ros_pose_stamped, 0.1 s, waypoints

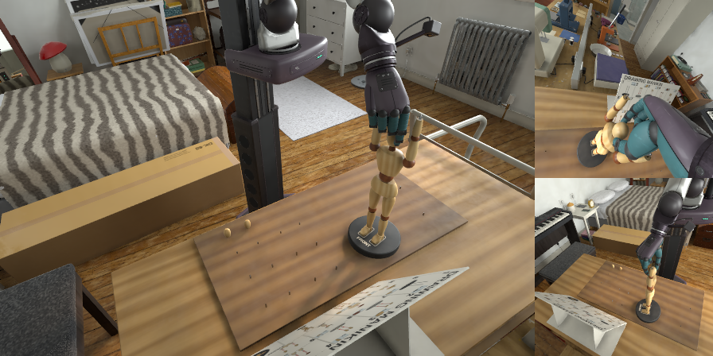R 566 -224 351, 10 14 -98, 64 -76 -5, 16, tips 15 25 124, 15 66 125, 7 45 63, -10 43 56, -22 42 51. Base. Camera 763 -793 721, -55 53 -64, 74 67 -8
pose: {position: {x: 0.5663, y: -0.2238, z: 0.3511}, orientation: {x: -0.936, y: -0.340, z: -0.071, w: 0.052}}
gripper: {position: 0.0156}
thumb: {thumb_x: 0.0152, thumb_y: 0.0245, thumb_z: 0.1243}
index: {index_x: 0.0151, index_y: 0.0656, index_z: 0.1254}
middle: {middle_x: 0.0068, middle_y: 0.0446, middle_z: 0.0630}
ring: {ring_x: -0.0104, ring_y: 0.0433, ring_z: 0.0555}
little: {little_x: -0.0220, little_y: 0.0419, little_z: 0.0507}
base: {forward: 0.0000, left: 0.0000, turn_left: 0.000}

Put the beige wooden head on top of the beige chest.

pose: {position: {x: 0.5659, y: -0.2239, z: 0.3608}, orientation: {x: -0.937, y: -0.339, z: -0.071, w: 0.052}}
gripper: {position: 0.0243}
thumb: {thumb_x: 0.0151, thumb_y: 0.0178, thumb_z: 0.1244}
index: {index_x: 0.0154, index_y: 0.0725, index_z: 0.1256}
middle: {middle_x: 0.0068, middle_y: 0.0441, middle_z: 0.0650}
ring: {ring_x: -0.0105, ring_y: 0.0430, ring_z: 0.0564}
little: {little_x: -0.0213, little_y: 0.0409, little_z: 0.0513}
base: {forward: 0.0004, left: 0.0000, turn_left: 0.000}
